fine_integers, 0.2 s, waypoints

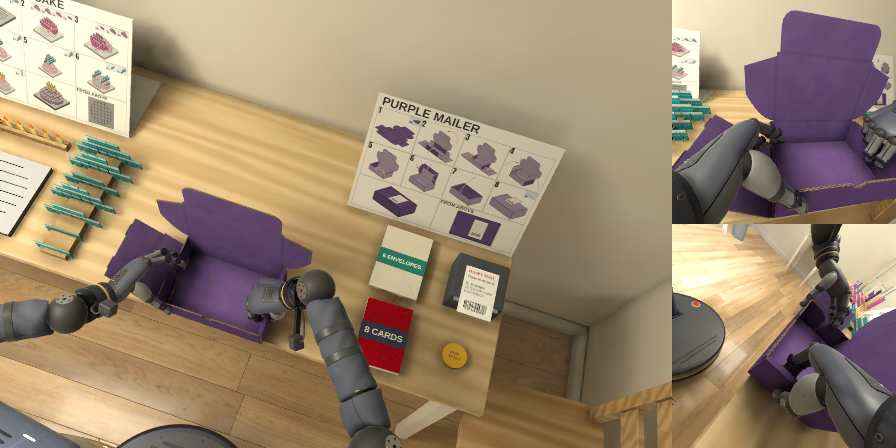R 475 -121 37, 3 -5 -100, -14 99 -5, 6, tips 15 35 124, 23 57 124, 6 55 123, -10 44 54, -22 42 51. L 465 90 71, 24 -67 -70, -97 -16 -18, 92, tips 15 8 124, 21 -95 126, 5 -101 126, -13 -96 121, -28 -96 107. Base. Camera 130 -278 1265, 44 6 -89, 31 -95 9
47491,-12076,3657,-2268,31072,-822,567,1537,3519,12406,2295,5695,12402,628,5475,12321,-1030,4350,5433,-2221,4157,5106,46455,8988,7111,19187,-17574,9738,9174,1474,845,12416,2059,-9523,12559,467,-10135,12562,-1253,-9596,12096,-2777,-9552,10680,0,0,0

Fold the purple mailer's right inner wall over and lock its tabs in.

47378,-12368,2423,-2240,31295,-797,0,1635,4617,12106,2283,5462,12356,618,5359,12290,-1044,4344,5581,-2171,4161,5131,46703,8944,7349,19204,-17550,9702,9028,1484,668,12533,2056,-9678,12576,408,-10125,12605,-1210,-9484,12115,-2767,-9591,10664,5,0,-1
